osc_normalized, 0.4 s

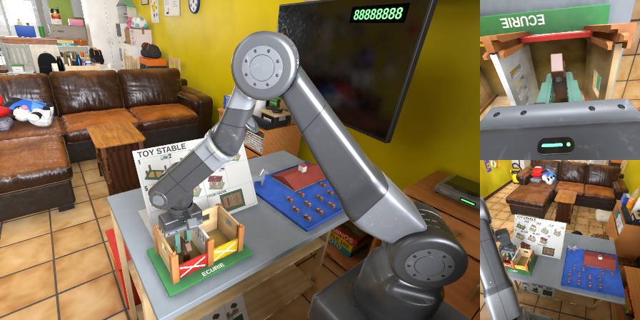R 502 295 815, -1 0 -100, -2 100 0, 19. Base. Camera -46 508 1383, 73 -53 -44, -57 -82 6

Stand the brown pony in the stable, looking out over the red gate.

[-0.002, 0.004, -0.023, 0.000, 0.000, 0.000, 0.23, 0.000, 0.000, 0.000]
